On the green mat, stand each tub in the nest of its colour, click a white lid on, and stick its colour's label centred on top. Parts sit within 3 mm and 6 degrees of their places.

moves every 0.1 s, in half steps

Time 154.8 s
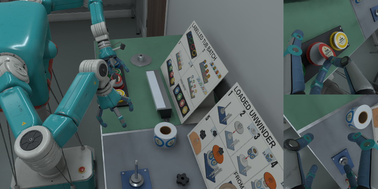C541 R481681430531595500546485412093t500447623i553500623m500553623r447500623e436644365 L469698518531574440540433438000t500502621i575500622m500495622r425500621e431646617

L498506502493504487500
L497516507489508476500
L497516507493506483500
L498512502499500494500
L496514501500498498500
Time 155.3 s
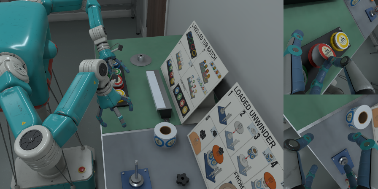C541 R481680430531595500546485412093t500447623i553500623m500553623r447500623e436644365 L469702519537567436530426440000t500502621i575500622m500495622r425500621e427653620

L493514505500498498500
L495512507504496499500
L496510503509494502500
L497506496518492507500
L497502496524492510500t500476480m500535463e534472467
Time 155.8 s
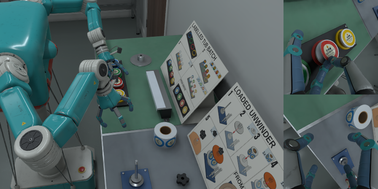C541 R481681430531595500546485412093t500447623i553500623m500553623r447500623e436644365 L468706520538572442533431436000t500502621i575500622m500495622r425500621e428655619

L499500496529492515500t500491494m500515490
L501496494530494519500t500501500m500499500
L500494492530498521500t500502500m500498500
L502494491531500523500t500503500m500497500
L502496491531500523500
